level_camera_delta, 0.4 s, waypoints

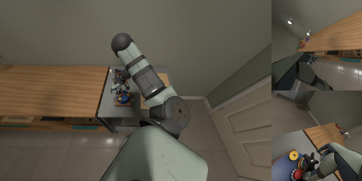R -154 617 413, 1 100 -4, -99 0 -12, 48, tips 13 -2 104, 13 81 104, 5 37 62, -8 34 55. L -532 311 -29, 0 100 0, 81 0 -59, 81, tips 13 10 103, 18 -89 104, 3 -89 105, -11 -90 102. Base. Head -54 55. Camera 733, 0 82 57, 100 0 0

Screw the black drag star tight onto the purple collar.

R495494499504500500499t500500500i500500500m500500500r500500500 L500500500500500500500 B500500500
